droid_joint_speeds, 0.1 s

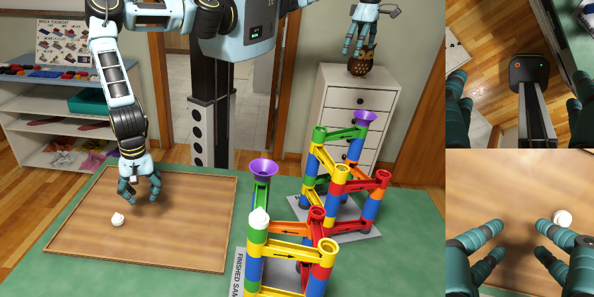R joints 69 121 -110 102 -85 50 -75, 164 -601 110, 1 1 -100, -63 -78 -1, 34, tips 19 -25 131, 19 25 131, -19 25 131, -19 -25 132. L joints 111 36 -91 105 -71 96 -20, 423 101 395, 0 0 -100, 0 -100 0, 112, tips 19 66 131, 19 -66 131, -19 -66 131, -19 66 131. Torso joints 781. Base. Camera 714 -937 661, -53 65 -55, 77 64 1

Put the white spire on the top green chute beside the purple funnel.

[0.25, -0.07, -0.37, -0.51, 0.29, -0.08, -0.56, 0.69, 0.000, 0.000, 0.000, 0.000, 0.000, 0.000, 0.000, 0.000, 0.000, 0.000, 0.000, 0.000, 0.01, 0.00, 0.01, -0.01, 0.01, 0.01, 0.00, 0.00, 0.000, 0.000, 0.000, 0.000, 0.000, 0.000, 0.000, 0.000, 0.000, 0.000, 0.000, 0.000, -0.008, 0.000, 0.000, 0.00]
